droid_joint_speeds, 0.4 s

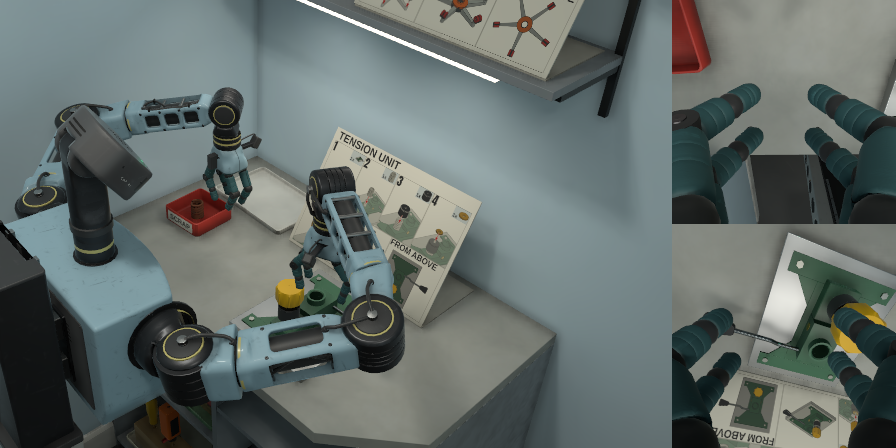R joints 101 40 -82 105 -77 102 133, 437 -126 985, 0 1 -100, -40 91 1, 69, tips 19 -43 131, 19 42 131, -19 43 131, -19 -42 131. L joints 98 55 -85 97 96 -101 136, 487 261 958, 0 0 -100, 6 -100 0, 32, tips 19 24 131, 19 -24 131, -19 -24 131, -19 25 131. Torso joints 599. Base. Camera -365 -979 1954, 57 59 -58, 75 -66 6

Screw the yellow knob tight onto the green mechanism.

[0.01, 0.06, 0.00, 0.01, 0.00, 0.01, -0.05, 0.38, 0.000, 0.000, 0.000, 0.000, 0.000, 0.000, 0.000, 0.000, 0.000, 0.000, 0.000, 0.000, 0.00, 0.00, 0.00, 0.00, 0.00, 0.00, 0.00, 0.72, 0.000, 0.000, 0.000, 0.000, 0.000, 0.000, 0.000, 0.000, 0.000, 0.000, 0.000, 0.000, 0.000, 0.000, 0.000, 0.000]
